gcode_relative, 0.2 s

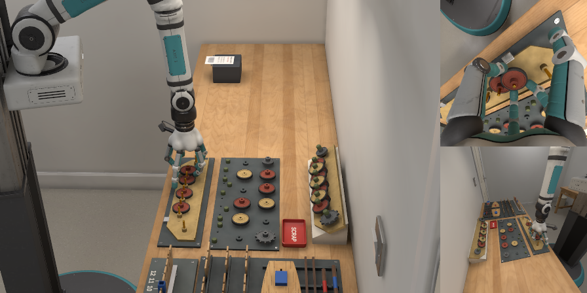R 445 -38 34, 0 0 -100, 97 -24 0, 48, tips 0 -31 147, 89 -29 145, 19 26 147, -19 27 146, -89 -29 145. Base. Camera 293 -1779 1173, 13 84 -52, 99 -17 -4

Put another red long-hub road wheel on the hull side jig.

G91 G1 X0.0 Y0.0 Z0.0 A0.0 B0.0 C0.0 S48.6
M100 (thumb) 0.0 -0.9 0.5
